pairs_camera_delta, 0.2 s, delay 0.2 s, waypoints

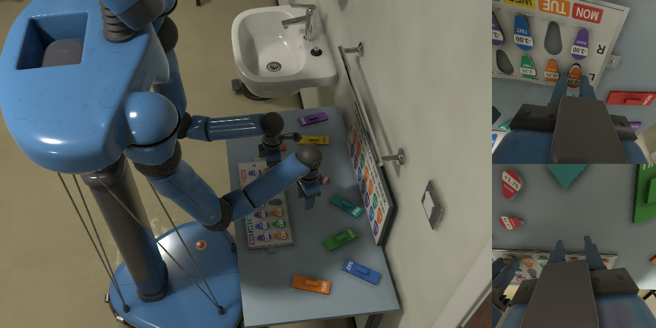R 195 117 1663, 4 62 78, 35 73 -59, 40. L 92 13 1790, 4 63 78, -9 -77 63, 27. Base. Camera 1440, -4 -62 -78

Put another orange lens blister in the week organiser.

R: position x=-1 y=+0 z=+0 | L: position x=+0 y=+6 z=+7 rotation rx=-0.1 ry=-0.5 rz=-0.4 grip=+7 | base forward=+0 left=+0 turn_left=+0.0
